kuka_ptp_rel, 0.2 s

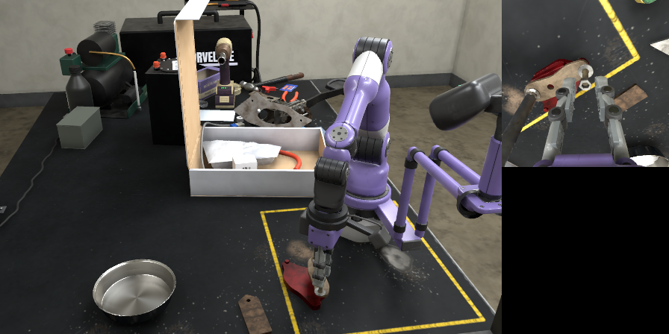R joints -57 16 110 0 54 92, 168 254 87, 0 0 -100, 57 82 0, 21. Camera 385 883 658, -12 -87 -48, -99 14 0

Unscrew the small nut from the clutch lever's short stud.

PTP_REL {A1 0.03, A2 0.06, A3 -0.08, A4 -0.05, A5 0.09, A6 25.42}
